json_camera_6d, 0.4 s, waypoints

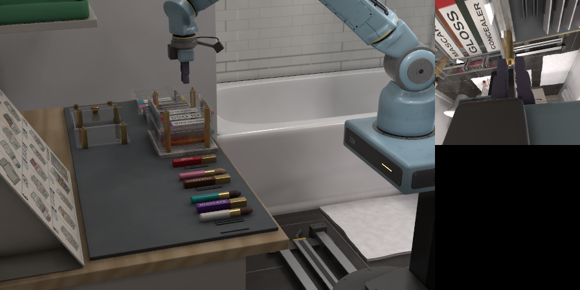R -87 -180 1705, 2 92 39, -27 -37 89, 10. Base. Camera 665, -1 -92 -39
{"arm": {"position": [-0.087, -0.180, 1.705], "rotation": [-0.963, 0.118, -0.241, -0.268, -0.374, 0.888], "gripper": 0.010}, "base": [0.000, 0.000, 0.000]}

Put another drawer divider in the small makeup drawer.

{"arm": {"position": [-0.087, -0.180, 1.704], "rotation": [-0.963, 0.119, -0.241, -0.268, -0.374, 0.888], "gripper": 0.010}, "base": [-0.001, -0.076, -0.001]}
